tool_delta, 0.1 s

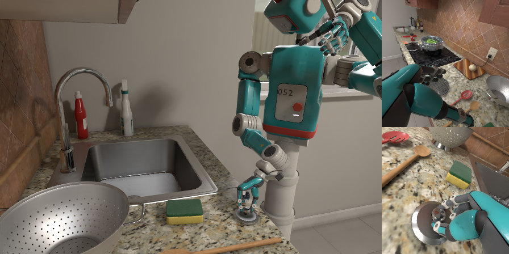R 158 419 574, -4 88 -47, -100 -3 3, 6, tips 9 21 82, 15 45 83, 4 29 48, -6 26 42, -14 26 38. L 246 -5 541, -83 56 -6, -10 -4 99, 63, tips 10 8 81, 14 -69 82, 3 -70 83, -8 -70 80, -19 -69 68. Camera 612, 1 31 95, 100 -2 0

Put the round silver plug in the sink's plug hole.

R502501495500500500494t504525487i500474486m500500498r500500498l500500498 L500500500500500500500
